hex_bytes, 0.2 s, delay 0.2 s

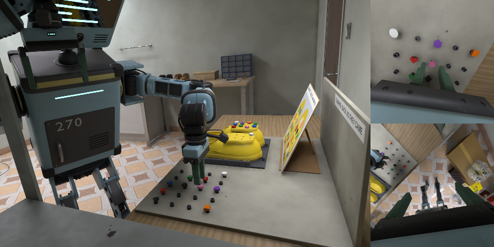R -317 32 608, 0 100 0, -78 0 -62, 110. L 8 383 693, 0 100 -1, -38 -1 -93, 32. Base. Camera 440, -3 28 96, 100 10 0

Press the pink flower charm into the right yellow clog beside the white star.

800800800800800800000805803867800800800B5A800800800
